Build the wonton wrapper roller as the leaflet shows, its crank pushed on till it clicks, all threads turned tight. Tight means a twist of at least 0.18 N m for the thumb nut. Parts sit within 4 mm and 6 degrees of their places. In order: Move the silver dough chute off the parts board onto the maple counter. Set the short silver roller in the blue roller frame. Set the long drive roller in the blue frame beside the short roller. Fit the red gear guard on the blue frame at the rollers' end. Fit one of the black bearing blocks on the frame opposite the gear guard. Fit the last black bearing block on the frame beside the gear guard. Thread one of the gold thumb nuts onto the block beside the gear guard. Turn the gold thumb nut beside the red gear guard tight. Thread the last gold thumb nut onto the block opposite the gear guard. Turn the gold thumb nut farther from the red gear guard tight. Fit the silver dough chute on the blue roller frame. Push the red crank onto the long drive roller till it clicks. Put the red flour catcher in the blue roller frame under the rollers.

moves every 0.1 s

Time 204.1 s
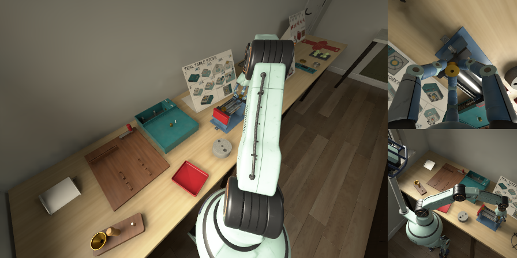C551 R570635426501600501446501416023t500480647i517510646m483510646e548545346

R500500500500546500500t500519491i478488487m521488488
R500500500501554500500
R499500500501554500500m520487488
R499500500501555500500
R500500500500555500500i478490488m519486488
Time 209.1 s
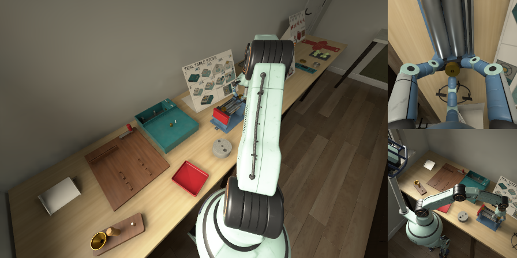C551 R570635426501600501486499599037t500474647i523513646m477513646e547545346

R500500500499445500500
R500500500499445500500
R500500500499446500500
R500500500499446500500
R500500500499446500500
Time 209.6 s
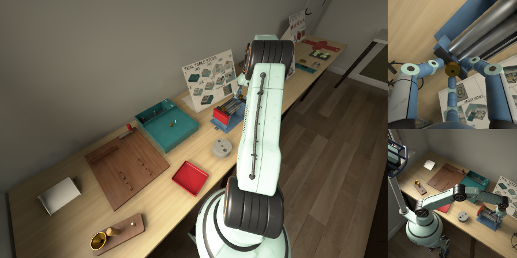C551 R570635426501600501408501539037t500474647i523513646m477513646e547545346

R500500500500446500500
R500500500500445500500
R500500500499445500500
R500500500499445500500t500511500i491495500m509495500
R500500500499446500500i490495500m510495500
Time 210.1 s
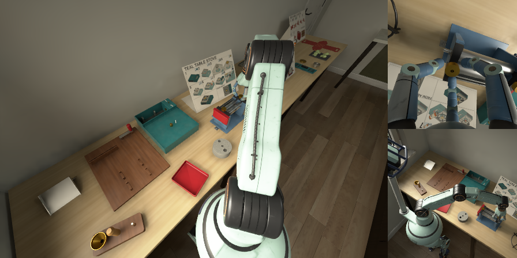C551 R570635426501600501419502441033t500476647i522512647m479512647e547545346

R500500500499456500500t500502499i497499499m503499499
R500500500500477500500t500506497i492495496m508496496
R499500500500493500500t500513493i485491491m516491490
Rt500517491i481488488m520489488
Rt500516492i482489489
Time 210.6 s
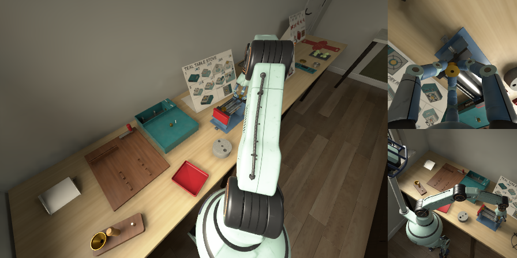C551 R570635426501600501450501414021t500482646i516509645m484509645e547545346

R500499500500511500500
R499499500501532500500m519489489
R499499500501549500500m518488489
R500499499501554500500
R500499500501555500500
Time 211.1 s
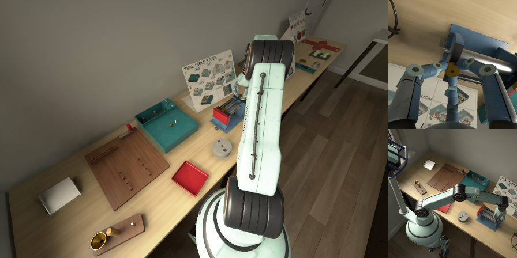C551 R570635426501600501413502450021t500482646i517508645m485510645e547545346

R500499500501555500500
R500499500500555500500
R500499500500555500500i481492489m517487489
R500499500501554500500
R500499500501555500500
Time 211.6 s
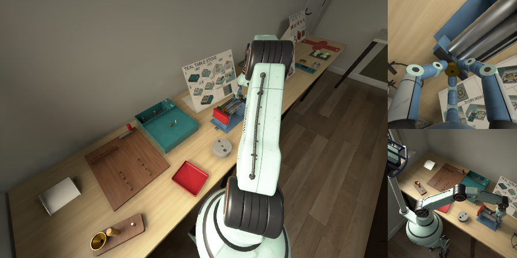C551 R570635426501600501418501557021t500482646i516508645m484509645e547545346

R500499500501555500500
R500499500501555500500
R500499500501555500500
R500499500501554500500
R500499500501554500500
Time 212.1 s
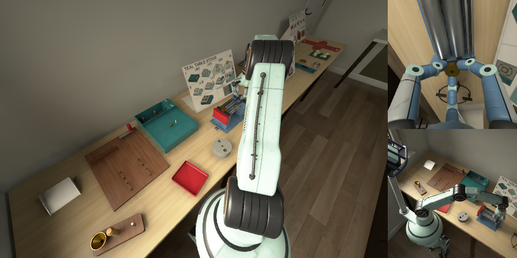C551 R570635426501600501506499600021t500482646i516508645m484509645e547545346

R500499500501555500500
R500499500500556500500
R500499500500555500500
R500499499501555500500
R500499499501555500500
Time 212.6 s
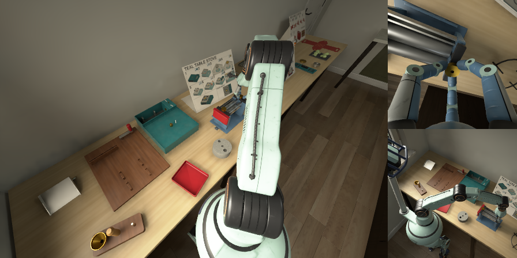C551 R570635426501600501589499546021t500482646i516508645m484509645e547545346

R500499499501555500500i482492490m517486489
R500499499501556499500
R500499499501555499500
R500499499500555500500
R500499499500555500500
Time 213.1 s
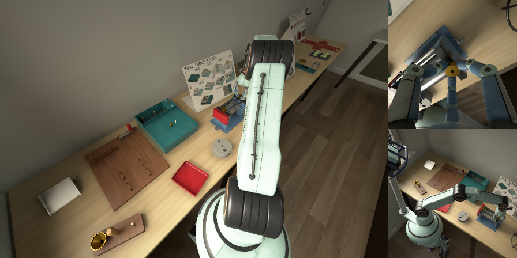C551 R570635426501600501585499448021t500482646i516509645m484509646e548545346

R500499499501555500500
R499499499501555500500t500509496i490495495m510492494
R499499499501555500500t500501500i499499500m501499500
R499499499500544500500t500498500i501501500m498501500
R500499500500523500500t500496500i503502500m497502500
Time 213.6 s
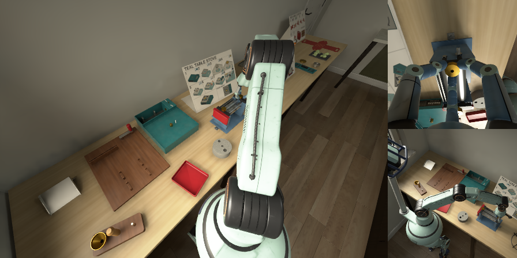C551 R570635426501600501505501400024t500480646i518509646m483510646e547545346

R500500500500506500500t500496499i503503499m496502499
Rm497501500
Rt500498500i501501500m497501500
R500500500500490500500t500498501i501501501m498501501
R500500500499468500500i502502501m498502501
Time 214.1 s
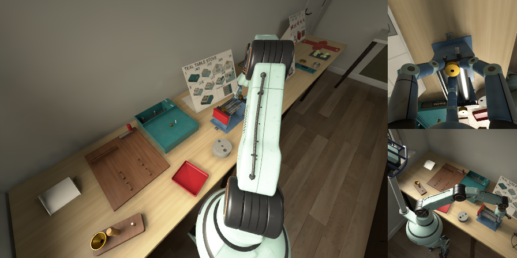C551 R570635426501600501505501400033t500475646i521511645m478511646e548545346

R500500500499452500500
R500501500500446500500t500499500
R500500500500445500500
R500500500499445500500
R500500500499445500500
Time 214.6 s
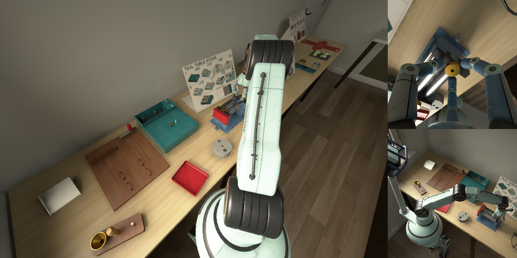C551 R570635426501600501585499447036t500474646i523513646m477513646e548545346

R500500500499444500500
R500500500499445500500
R500500500499445500500
R500500500500445501500
R500500500500445501500
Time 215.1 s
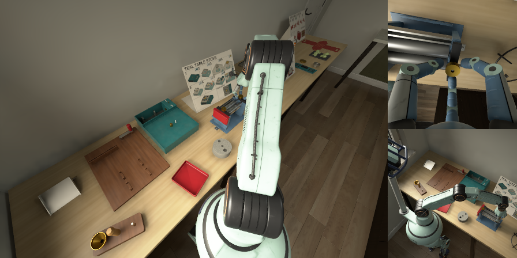C551 R570635426501600501589498546036t500474646i523513646m477513646e548545346

R500500500499445500500
R500500500499445500500
R500500500499446500500
R500500500499446500500
R500500500499445500500
